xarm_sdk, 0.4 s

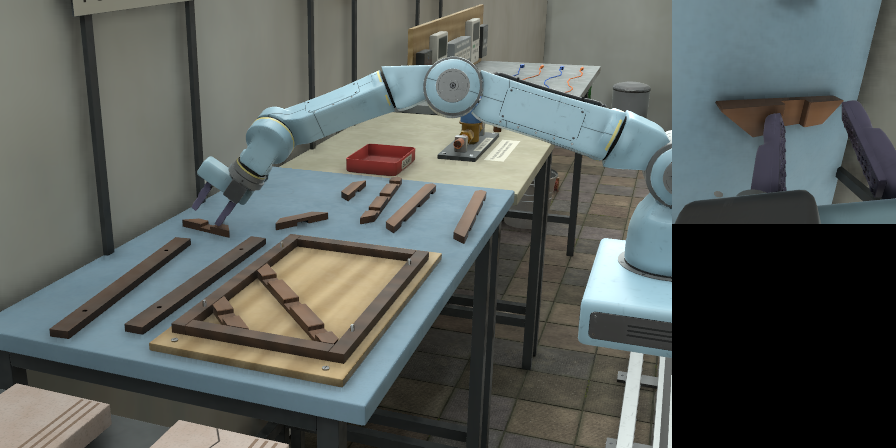R 847 194 30, 55 15 -82, 79 21 57, 40. Base. Camera 78 1517 530, 35 -88 -32, -93 -37 -1
arm.set_servo_cartesian([846.8, 194.4, 30.2, 145.1, 0.0, 105.2])
arm.set_gripper_position(470)
base.move(0.0, 0.0, 0.0)

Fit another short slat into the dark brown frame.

arm.set_servo_cartesian([824.2, 135.0, 27.4, 148.8, 0.0, 105.2])
